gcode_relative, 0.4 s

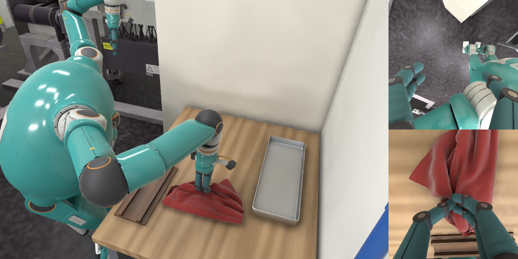R 403 -385 919, 0 0 -100, -58 -81 0, 0, tips 0 -5 145, 12 4 147, -12 5 147. L 197 327 1101, -10 -1 -99, -1 -100 1, 106, tips 0 62 145, 12 -61 146, -12 -61 146. Base. Camera 208 -950 1583, 21 77 -60, 97 -26 1

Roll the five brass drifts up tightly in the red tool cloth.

T1 G91 G1 X12.4 Y16.1 Z-1.8
T2 G91 G1 X0.0 Y0.0 Z0.0 A0.0 B0.0 C0.0 S106.9
